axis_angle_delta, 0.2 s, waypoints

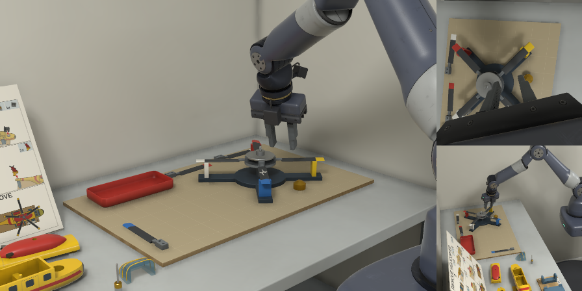R 644 -142 109, 18 -31 -93, -87 -49 -1, 37. Base. Camera -384 719 533, 79 -53 -31, -56 -83 -1

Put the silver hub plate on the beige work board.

position: 3.4 1.4 1.1; rotation: -0.62 -0.45 0.64 21.0
base: 0.0 0.0 0.0
